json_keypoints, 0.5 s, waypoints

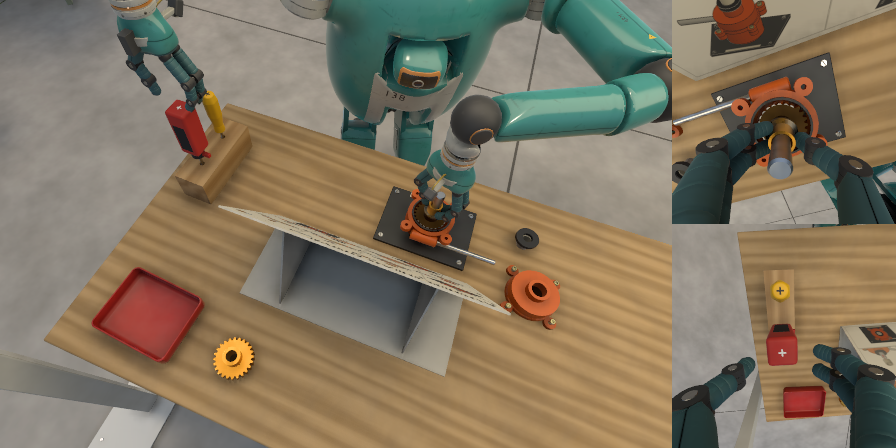R 282 -477 259, 4 2 -100, 42 91 4, 62, tips 0 -40 145, 12 40 147, -12 39 147. L 417 10 90, -1 0 -100, -71 -70 0, 22, tips 0 19 146, 12 -20 147, -12 -19 147. Base. Camera 821 -228 727, -50 5 -87, 4 100 3
{"right": {"points": [277.6, -479.7, 378.4, 264.7, -514.4, 257.1, 299.4, -439.7, 260.0], "thumb": [0.0, -40.3, 145.2], "index": [11.5, 39.5, 146.9], "middle": [-11.5, 38.9, 146.6]}, "left": {"points": [417.9, 10.1, 210.5, 402.3, -4.4, 90.5, 432.0, 25.0, 90.4], "thumb": [0.0, 19.3, 146.1], "index": [11.5, -20.0, 146.9], "middle": [-11.5, -19.2, 147.2]}, "base": [0.0, 0.0, 0.000]}

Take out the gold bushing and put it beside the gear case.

{"right": {"points": [277.5, -479.8, 378.4, 264.5, -514.8, 257.1, 299.5, -439.5, 260.0], "thumb": [0.0, -41.2, 145.1], "index": [11.5, 39.9, 147.0], "middle": [-11.5, 39.8, 146.6]}, "left": {"points": [417.1, 9.6, 250.8, 407.7, 1.3, 130.9, 425.0, 18.5, 130.8], "thumb": [0.0, 9.9, 141.1], "index": [11.5, -8.9, 142.9], "middle": [-11.5, -8.4, 143.2]}, "base": [0.0, 0.2, 0.000]}
